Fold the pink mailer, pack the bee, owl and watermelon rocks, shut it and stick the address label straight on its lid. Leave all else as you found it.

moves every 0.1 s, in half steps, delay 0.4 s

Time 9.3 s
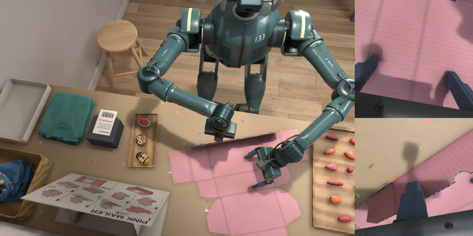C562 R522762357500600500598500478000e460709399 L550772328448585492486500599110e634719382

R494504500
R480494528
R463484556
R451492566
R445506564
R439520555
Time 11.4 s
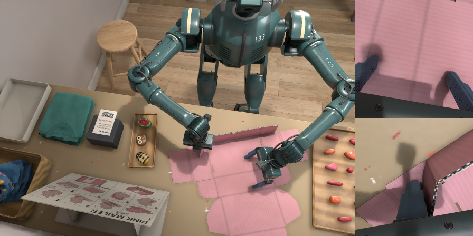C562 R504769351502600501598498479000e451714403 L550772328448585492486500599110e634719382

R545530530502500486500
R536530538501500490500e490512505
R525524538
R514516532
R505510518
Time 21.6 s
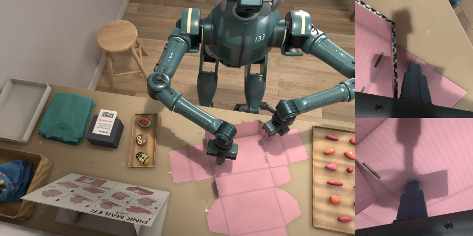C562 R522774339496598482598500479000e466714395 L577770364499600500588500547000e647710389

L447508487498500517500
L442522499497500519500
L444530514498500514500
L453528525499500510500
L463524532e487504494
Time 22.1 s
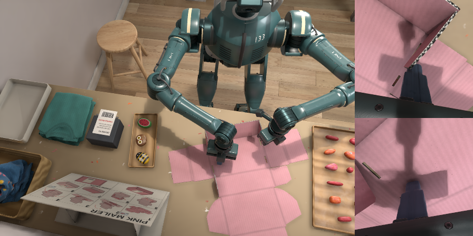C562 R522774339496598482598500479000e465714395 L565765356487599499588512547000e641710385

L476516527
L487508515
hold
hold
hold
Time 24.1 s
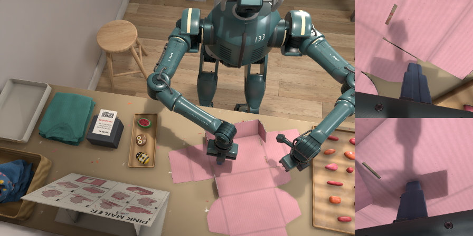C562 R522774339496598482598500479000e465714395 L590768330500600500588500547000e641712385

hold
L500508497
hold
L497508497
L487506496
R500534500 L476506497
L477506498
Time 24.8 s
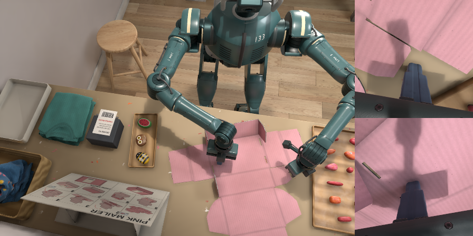C562 R522774339496598482598500479000e465714395 L593774328500600500588500547000e641714385

hold
L491496498
L489484498
L484474497
L481470497
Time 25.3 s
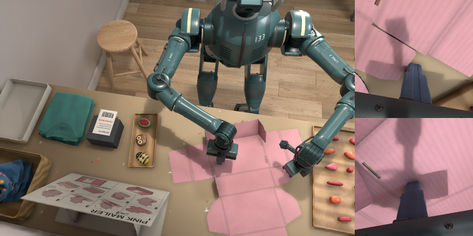C562 R522774339496598482598500479000e465714395 L591774328501600500588500547000e639714384

L477470495
L470472494
L464472492
L457476491
L443482489
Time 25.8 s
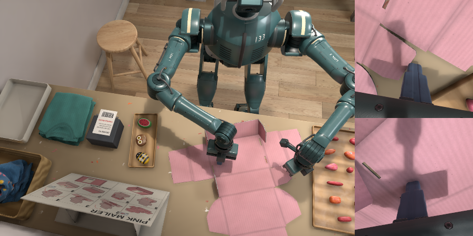C562 R522774339496598482598500479000e465714395 L589767328501600500588499547000e638711384

L431490486
L431502486
L436512488
L441528487
L450544487
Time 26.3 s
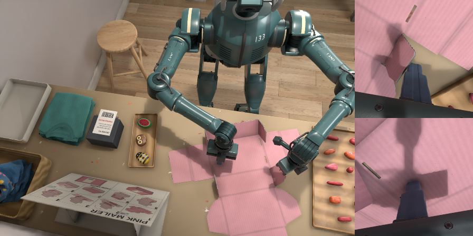C562 R522774339496598482598500478000e465714395 L577759326500600500589500546000e628708381

L463558491
L474558493
L487540496
hold
L497508497
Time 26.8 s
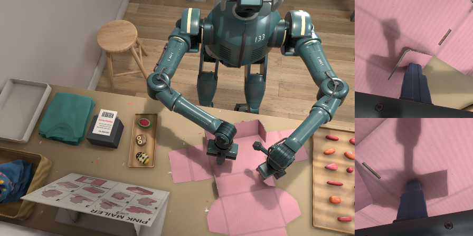C562 R522774339496598482598500478000e465714395 L563767324500600500588500547000e615712378

hold
L497504497
L497480497
L500452497500498500500
L510440498500492500500
L518444498500484500500
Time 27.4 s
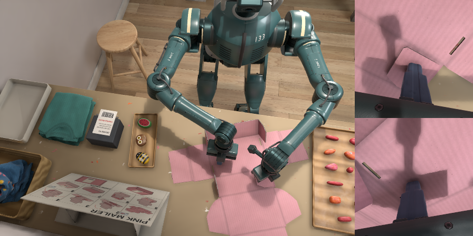C562 R522774339496598482598500478000e465714395 L561771324500600500588500547000e613714378

L524450497500482500500
L522454496500480500540
L517472496503474500540
L510494498503468500540
L508502497500466500540
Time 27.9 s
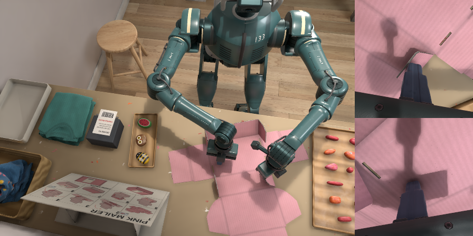C562 R522774339496598482598500479000e465714395 L564757324500600499583500555000e616707379

L508502497500466500540
L508504497500466500540e506490503
L506504497500466500540
L506502497500466500540
L507504498500466500540
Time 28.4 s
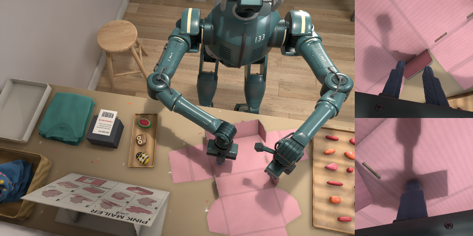C562 R522774339496598482598500479000e465714395 L568752324500600500564500577039e618705379

L508504497500466500540
L508502497500466500535
L508502497501466499500
L507502495503466500500
L506502497501466501500
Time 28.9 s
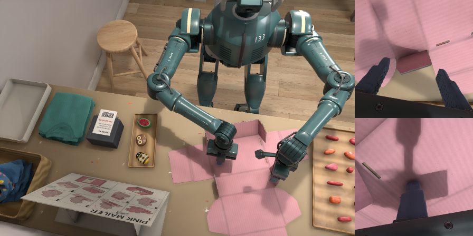C562 R522774339496598482598500479000e465714395 L570752324500600499535501594084e620704380

L507506498500468500500
L506526497500474500500
L501548496500478500500
L500558497500480500500
L500554497500484500500
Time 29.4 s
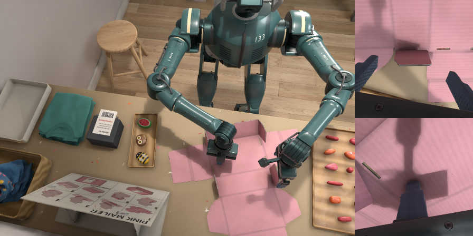C562 R522774339496598482598500479000e465714395 L572752324500600500503500600110e621703380

L500534497500490500500
hold
hold
R500544500 L496502513
R500550500 L496500529
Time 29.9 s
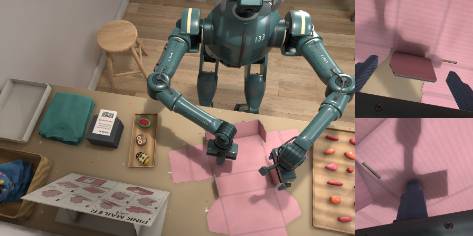C562 R522774339496598482598500479000e465714395 L572764324500600500486500599110e623708380

R500552500 L496486531
L494472530503500500500
L491470537507500501500
L491474543513500501500
L490480547520502502500
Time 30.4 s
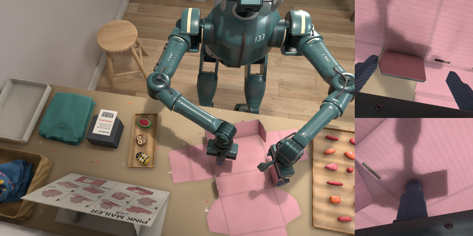C562 R522774339496598482598500479000e465714395 L572762329500600498486502599110e627707381

L488486552524502503500
L490492553524500503500
L490502556524502503500e507496504
L490512556520502502500e510500504
L490520550514500502497
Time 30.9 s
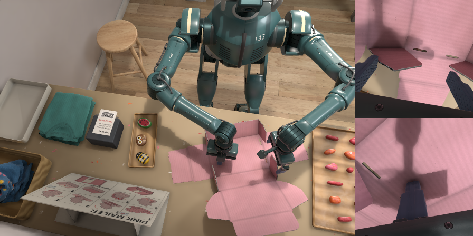C562 R522774339496598482598500479000e465714395 L570752341498600507486493599110e630702383

L493524532503500500500
L499526510494500497485
L500524497494500497500
L501520490499500499477
L501522487499502499500
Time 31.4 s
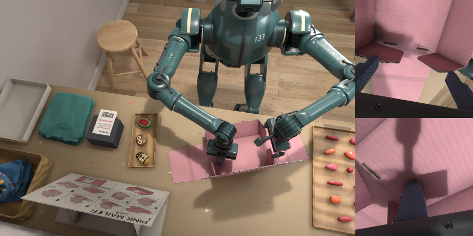C562 R522774339496598481598500479000e465714395 L568752354497599514486486598107e634701384

L503526481494500497476
L506532478490500496500
L505534483487500496482
L504536487484500497500
L502536489483500495500
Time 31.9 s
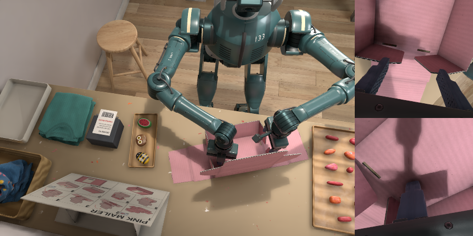C562 R522774339496598483598501479000e466714395 L568753353498600507486493599066e634701385

L502534491491500495500
L503534497
hold
hold
R499510504 L501534501504500498495
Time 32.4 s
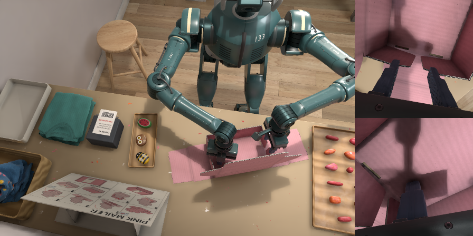C562 R522774339496598481598500479000e465714395 L568755349500600491486509599046e636700386

R499466507 L502534504
R499422507
R496396507 L503532506
R486404506501500499500
R469420504
R438456500506500500500
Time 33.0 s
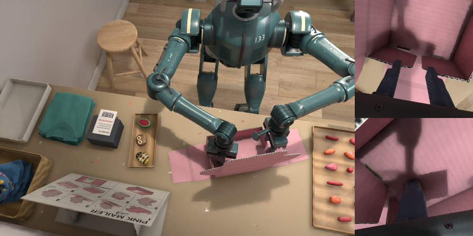C562 R522768340496598483598501479000e465710396 L568755349500599490486510598040e637700386

R412490496508500500500
R399510492508500500500
R400516491507500498500
R404526484510500498500
R408538476510500498500e474516514
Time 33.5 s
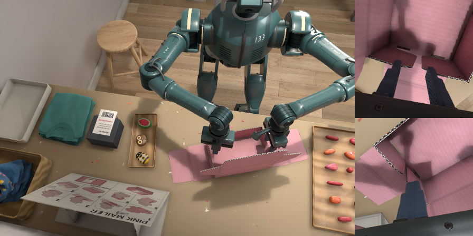C562 R512748342497599485598500479000e457703401 L568755349500599490486510598040e637700386

R415548472510500498500 L502532504
R418550469508500500500
R422554470510500501500
R431558472508500500500
R457562482506500500500
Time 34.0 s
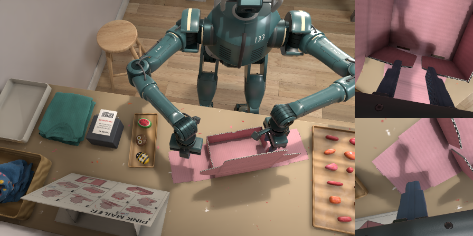C562 R485755339499600493598499479000e447708407 L568755350500599490486510598040e637700386

R481564491
R496550496
R499530499
R501516499
hold
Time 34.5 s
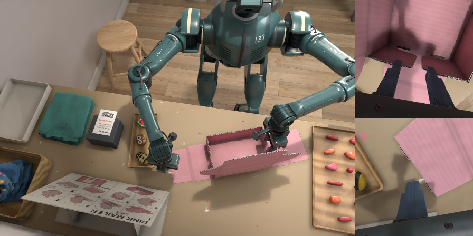C562 R468770333500600501598500479000e448716405 L568755350500599490486510598040e637700386

hold
R517506502
R530504506
R529504504
R516502501
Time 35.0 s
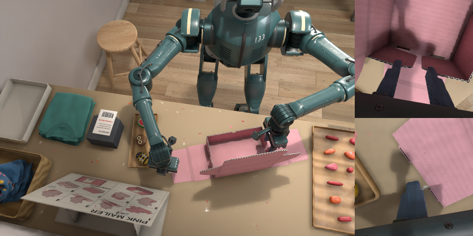C562 R468775333500600500598500479000e448717405 L568755350500599490486510598040e637700386

R516492501
R518480500
R521470500
R526466502
R531464501
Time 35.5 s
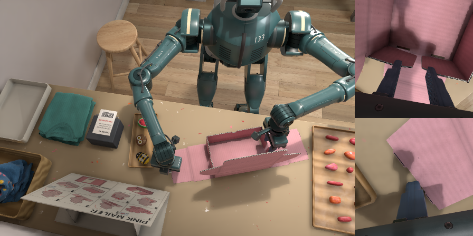C562 R470774333498600500598502478000e448717405 L568756350501599490486510598040e637700386

R538466502
R545468503
R551472506
R557480506
R560490505501498496500
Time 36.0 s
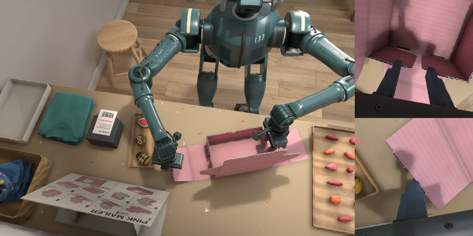C562 R473765334498600500598502478000e449713404 L568755350501599490485510598040e637700386

R550504505 L502532504507502498500
R538506502499498499513
R536486502487490499500
R537460504477482498523
R537452504473480500500
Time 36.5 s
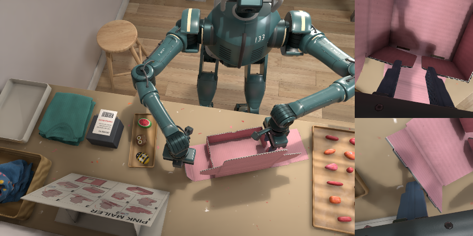C562 R486759336499600500598501479000e452710402 L568755350500599490486510598040e637700386

R540460501473478500520e482476516
R545472501473478500500
R551480500473478500520
R554490500473478500500
R557500503473478500518
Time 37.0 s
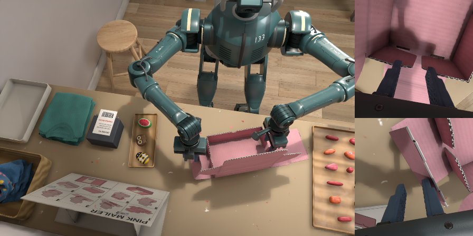C562 R496750337500598480600498495035e449706406 L568755350500600490486510598040e636700386

R554514506484486499500
R548528506
R540540504
R533548503500500500494
R531542504
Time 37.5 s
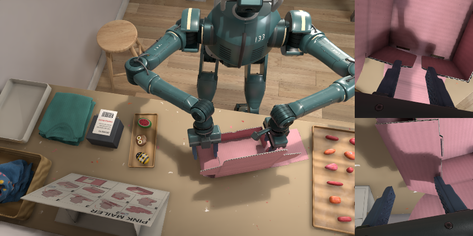C562 R510748338506590458599500514068e448705407 L568755350501599490486510598040e636700386

R530530503503500500460
R514522499503500500460
R500518497501498499460
R500520500501496499467
R499524499503498497500
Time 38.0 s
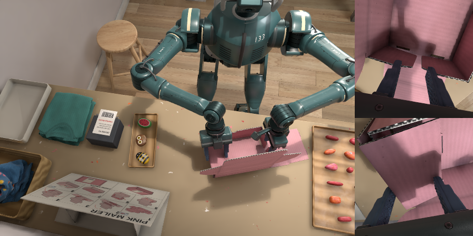C562 R519757339505591458599501513055e453708402 L568755350500599490486510598040e636700386

R494530497
R490536496
R494532497
R491538498501500501493
R490552496
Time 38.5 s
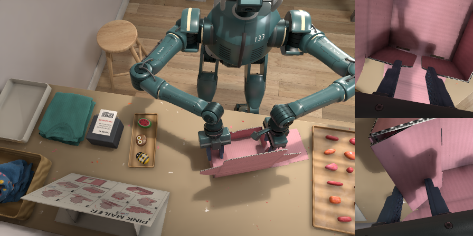C562 R516758339506590457599500513020e450710404 L568755350500599490486510598040e636700386

R491564498506500503494
R491564498
R493562496
R493550496
R493544496
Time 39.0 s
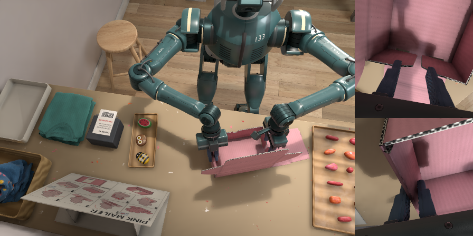C562 R515763339507590457599499515011e449712404 L568755350500599490486510598040e636700386

R493540496
R491542498
R491542498501502501500
hold
hold
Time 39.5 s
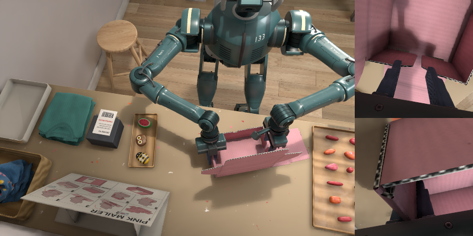C562 R515771339507590458599499515009e449716404 L568755350500599490486510598040e636700386

R493526496 L508490512507500498460
R493516496 L511454521507502498500
R491506495 L514450518503516500500
R490498493 L520472510501528499500
R483496492 L527494506504534498500
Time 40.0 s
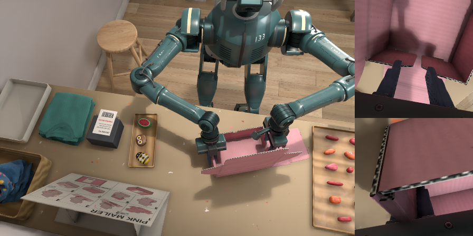C562 R515772339507591459599499515010e449716404 L569755351501600492486508599035e637699386

R474496493 L529500507504536498500
R468498493e484494512 L533506508501536499500
R470502494e482494514 L534510507501536499500
R481508497 L537514504504536498500
R493516499 L538516505504536498500e531510517
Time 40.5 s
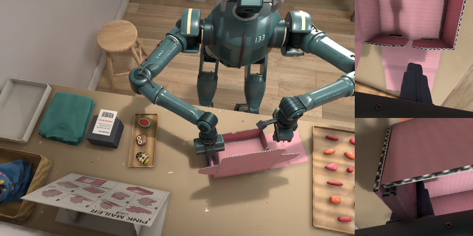C562 R511771338506591459599500514009e447716405 L575747354500600494511506599000e643698390

R497524500 L543520504503534500500e532508521
R499528501 L545524501501536499500e532514521
R497528503 L545526498501536499500e529520518
L545528498504536498500
L545528498504534498500
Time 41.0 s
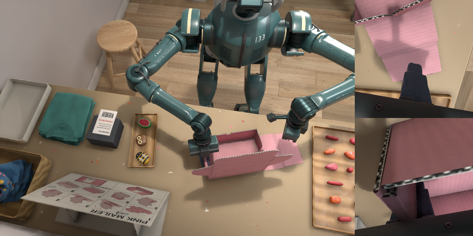C562 R507772337506591458599499514009e445715407 L586751356499600496544504590000e652701394

L545528498503536500500
L545526498501536499500
L542526498503534497500
L538528497504534498500
L532532497503530500500
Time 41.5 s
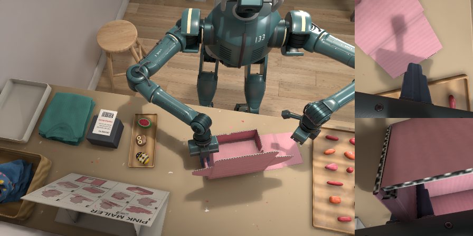C562 R507772337506591459599499514009e445715407 L598758355499600498572502569000e660707400

L521546498500518500500
L513556498
R497526503499500501497 L506548500
R497526503499500501508 L501532501
R497526503497500500500 L500516500
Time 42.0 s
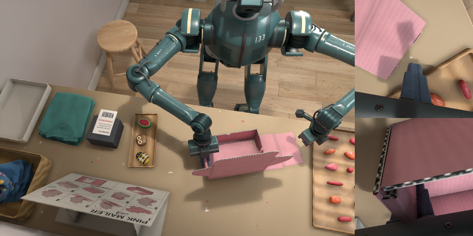C562 R507772337506591459599499514009e445715407 L608767354499600500588500547000e665712404

L499508499
hold
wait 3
L478508483
L459506468
L462506474
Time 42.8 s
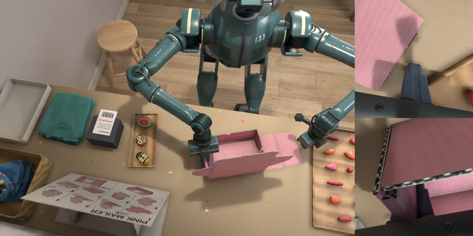C562 R507772337506591459599500514009e446715407 L609774354500600500588501547000e666715404

hold
L487494494
L485482492e493484496
L481470494e491478495
L477464495e493488493
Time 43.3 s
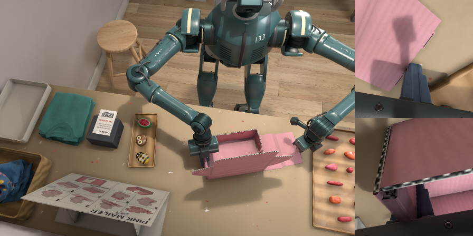C562 R507772337506591459599500514009e446715407 L605774351501600500588499547000e661714399

L471462496e488488489
L467466495e484484488
L460468494
R503526500 L453470492
L456472492500502500500
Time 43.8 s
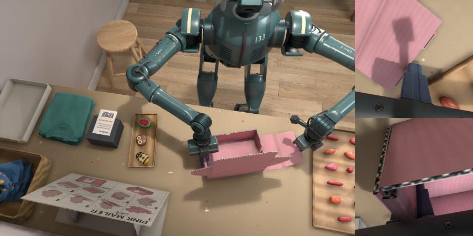C562 R507772337505591459599500513009e445715407 L602766350501600500588499547000e659710398

L456478492500506500500
L460494491
L466504493497502500513
L467484495489510498500
L467458495478518494525
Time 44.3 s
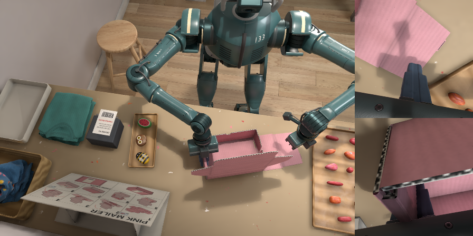C562 R507772337505591459599500513009e445715407 L591758349500600500589500545000e652706393

L464452492474522493500
L460460488473522491521
L454470485473522491500
L450480487473524491519
L447490487473524491500
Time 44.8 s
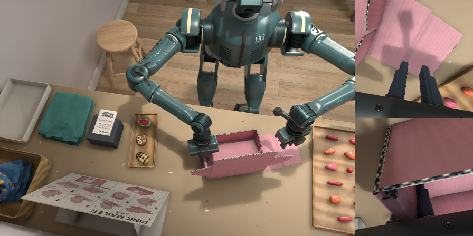C562 R507772337505591459599500513009e445715407 L582751348503599486594502534027e647702390

L446500489475520491518
L449514491486512495500e461492484
L451526491e459500482
L461538492e465512482
L468548493500500500494e469518483
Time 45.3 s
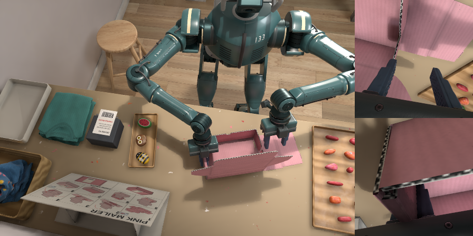C562 R507772337505591459599500513009e445715407 L568746346505591460599500513064e638698387

L468540493
L470528494500500500460
L486518498501500501460
L504514498501500501461
L514514499
